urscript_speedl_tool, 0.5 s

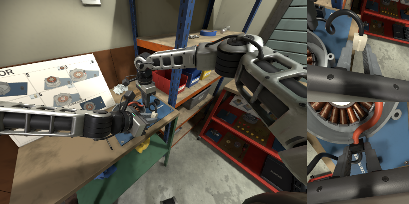R -40 348 408, -1 100 -2, -53 1 84, 25. L -6 323 280, 65 53 55, 65 0 -76, 21. Base. Head -14 40. Camera 419, 0 65 76, 100 0 0

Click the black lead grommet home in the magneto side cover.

speedl(in_tool([0.034, 0.015, -0.046, -0.01, -0.03, -0.24]), a=5) # right
rq_move(253) # right
speedl(in_tool([0.000, 0.000, 0.000, 0.00, 0.00, 0.00]), a=5) # left
rq_move(254) # left
set_base([0.000, 0.000, 0.000])
set_head([0.00, 0.00])
